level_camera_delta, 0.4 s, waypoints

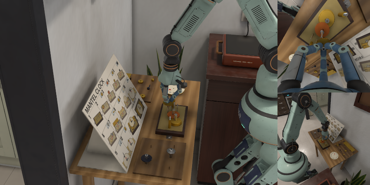R 129 912 1333, -1 100 0, -100 -1 -8, 6, tips 0 -12 146, 10 6 146, -10 5 146. Base. Camera 1816, 0 55 83, 100 0 0

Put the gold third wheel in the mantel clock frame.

R499510499500500500494t500510495i488493492m512494493
